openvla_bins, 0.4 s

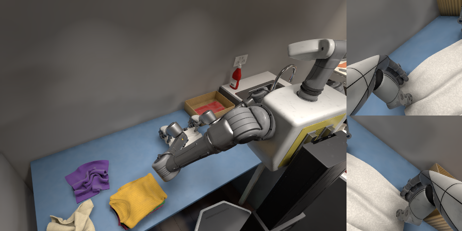R 146 96 1523, -7 73 68, -51 -61 61, 34, tips 15 27 133, 25 77 135, 7 77 135, -12 75 131. L -46 161 1433, -7 73 68, 49 62 -61, 32, tips 15 -28 134, 25 -76 136, 7 -77 135, -12 -76 131. Base. Camera 1081, 5 -75 -66

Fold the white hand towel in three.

128 128 128 128 128 128 0 130 151 121 127 116 124 128 121 126 128 126 128 128 128 128 128 128 128 0 130 106 121 127 140 125 128 133 126 128 131 128 128 128 128
